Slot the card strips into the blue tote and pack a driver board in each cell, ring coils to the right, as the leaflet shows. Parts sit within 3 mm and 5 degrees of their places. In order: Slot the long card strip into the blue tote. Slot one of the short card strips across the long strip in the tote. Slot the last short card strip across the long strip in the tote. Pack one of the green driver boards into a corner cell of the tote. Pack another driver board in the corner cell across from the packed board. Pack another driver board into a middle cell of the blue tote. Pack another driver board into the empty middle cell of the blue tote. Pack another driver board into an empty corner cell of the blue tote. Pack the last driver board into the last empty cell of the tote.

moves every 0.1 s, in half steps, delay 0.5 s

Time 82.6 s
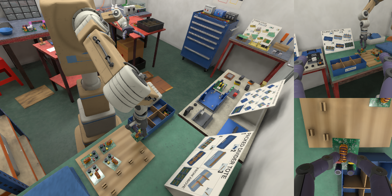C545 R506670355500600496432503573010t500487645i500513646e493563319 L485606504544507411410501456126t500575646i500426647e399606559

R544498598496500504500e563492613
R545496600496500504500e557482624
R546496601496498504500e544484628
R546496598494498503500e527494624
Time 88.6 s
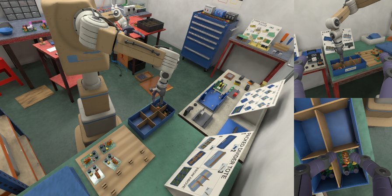C545 R530676415489599489459506591025t500479646i500520647e524576384 L485606504544507410410501456126t500575646i500426647e399606559

R438498438500572497500
R439498439500572497500
R440498441500570497500
R440498441499570496500
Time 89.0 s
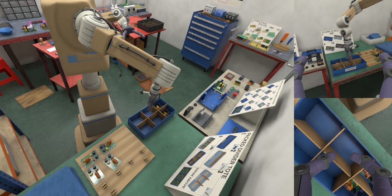C545 R518676403488599496508505600026t500479646i500521647e522577363 L485606504544507411410501456126t500575646i500426647e399606559

R438498441497572497500
R439498442497570497500
R440498443499570499500
R440498443499570499500
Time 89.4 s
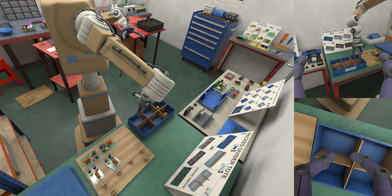C545 R506676391490599502556503583026t500479646i500521647e514578345 L485606504544507411410501456126t500575646i500426647e399606559

R440498441497570497500
R439496439496570498500
R438496441496570498500
R439498442497570500500
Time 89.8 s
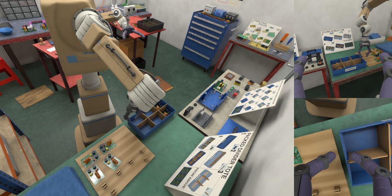C545 R494676378495600504589503545026t500479646i500521647e504575332 L485606504544507411410501456126t500575646i500426647e399606559

R440500443497570500500
R440504443497570500500
R446508447497566500500
R458516457499552499500
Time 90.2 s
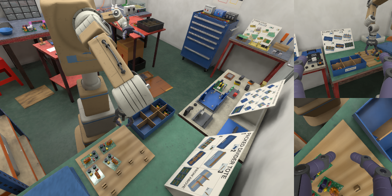C545 R482676366498600503600502495026t500479646i500521647e495570322 L485606504544507411410501456126t500575646i500426647e399606559

R474520475499534499500
R485514489
hold
R497500500500500500500
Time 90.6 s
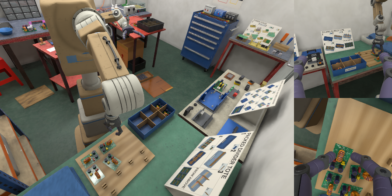C545 R469677355499600501585501448026t500479646i500521647e488565317 L485606504544507411410501456126t500575646i500426647e399606559

R499498501
hold
R499500501
R499512499499506499500
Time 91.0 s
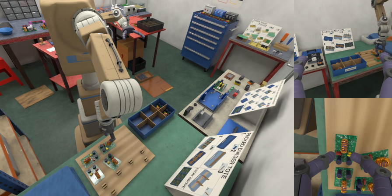C545 R465681350499600500572501431026t500479646i500521647e487567317 L485606504544507411410501456126t500575646i500426647e399606559

R500526497499510499500
R499532496500508500500e513530515
R499534499501504499500e515532516
R500530500e508528512
R497524500500502500500e501522507
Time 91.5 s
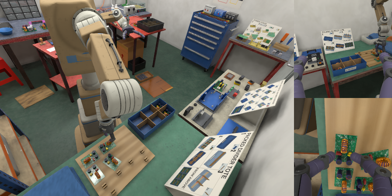C545 R465681350499600500572501431026t500479646i500521647e487567317 L485606504544507411410501456126t500575646i500426647e399606559

Re498512504
R497502500
hold
Rt500505500i500494500
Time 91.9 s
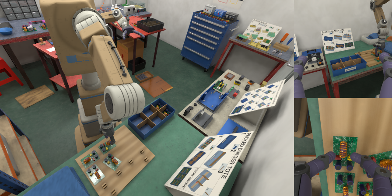C545 R465687349500600500569500427026t500479646i500521647e489573319 L485606504544507411410501456126t500575646i500426647e399606559

hold
Rt500505500i500494500
Rt500505500i500494500
Rt500505500i500494500
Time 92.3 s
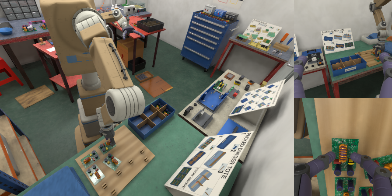C545 R465691349500600500568500427026t500479646i500521647e489576320 L485606504544507411410501456126t500575646i500426647e399606559

Rt500501500i500498500
Rt500506497i500490495
Rt500511494i500482491
Rt500516492i500477488
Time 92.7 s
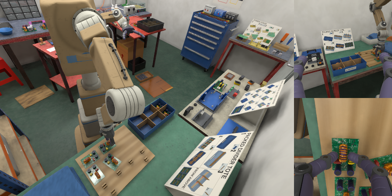C545 R465691349500600500568500427016t500483646i500516647e489576320 L485606504544507411410501456126t500575646i500426647e399606559

Rt500515493
Ri500478490
hold
hold
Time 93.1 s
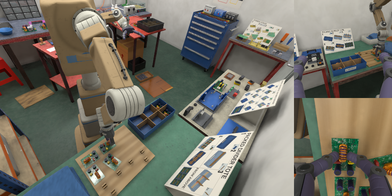C545 R465691349500600500568500427011t500485646i500513647e489576320 L485606504544507411410501456126t500575646i500426647e399606559

hold
R499498501
hold
hold
R499496501
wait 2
R497480500
R497458500
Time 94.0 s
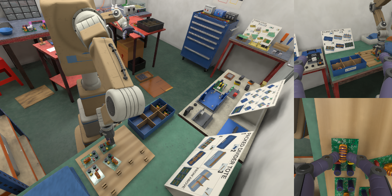C545 R465691349500600500568500427010t500486645i500513646e489576320 L485606504544507411410501456126t500575646i500426647e399606559

R497440500
R499432501
R501428504500496500500
R508434509500488500500
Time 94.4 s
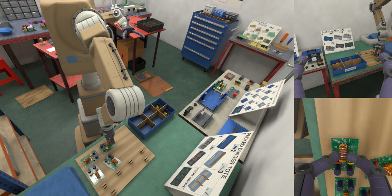C545 R465691349500600500568500427010t500486645i500513646e489576320 L485606504544507411410501456126t500575646i500426647e399606559

R522452515501468499500
R534470523503448497500
R541486527503438497500
R545494529503436497500
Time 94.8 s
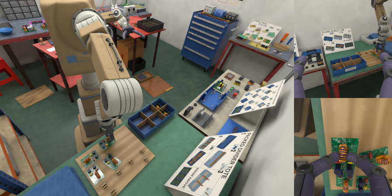C545 R465678349500600500568500427010t500486645i500513646e487566317 L485606504544507411410501456126t500575646i500426647e399606559

R547498530504434499500
R547498530503436500500
R545496529503436500500
R545498529503436500500
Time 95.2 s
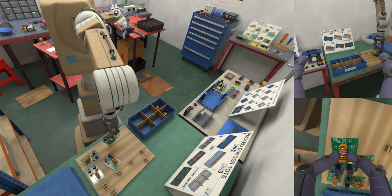C545 R471670353501600501585500447010t500486645i500513646e485557315 L485606504544507411410501456126t500575646i500426647e399606559

R545498529503434500500
R547498530503436500500
R547498530503438500500
R545498532503436500500
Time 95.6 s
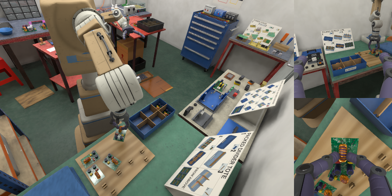C545 R481670359500600504600500491010t500486645i500513646e487558316 L485606504544507411410501456126t500575646i500426647e399606559

R544498530501436501500
R547498530501436501500
R547496530501438501500
R545496532501436501500e541520539
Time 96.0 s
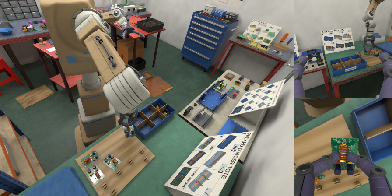C545 R491670365497600507593500537010t500486645i500513646e491562318 L485606504544507411410501456126t500575646i500426647e399606559

R545498532500436503500
R547498530500436503500
R547498530500436503500
R548496532501434501500
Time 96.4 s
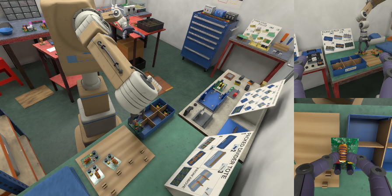C545 R501670372493600507567500574010t500486645i500513646e497568323 L485606504544507411410501456126t500575646i500426647e399606559

R547496533500434503500
R545498532500436503500
R545498532499436501500
R545498532499436501500e541496568
